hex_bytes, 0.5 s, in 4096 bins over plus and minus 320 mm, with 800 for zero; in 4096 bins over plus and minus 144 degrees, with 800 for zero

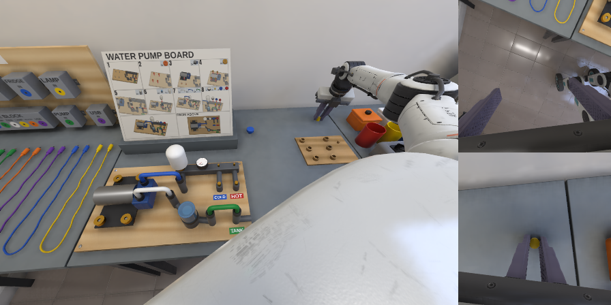R 441 492 657, 5 96 27, 98 0 -19, 18. L -502 240 -104, 0 100 0, 83 0 56, 128. Base. Head -34 49. Camera 510, 0 76 66, 100 0 0

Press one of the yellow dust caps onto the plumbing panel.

74C73C6EF839801749FFF800800800800800800000800800800800800
